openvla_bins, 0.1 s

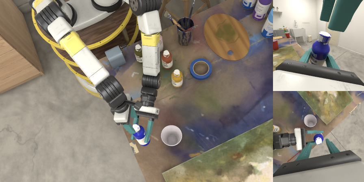R -15 131 1255, 29 53 80, -11 85 -52, 60. L 15 207 1344, -20 97 -10, -89 -14 43, 53. Camera 1517, -14 -33 -93

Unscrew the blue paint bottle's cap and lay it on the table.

128 128 128 128 128 128 139 128 128 128 128 128 128 112
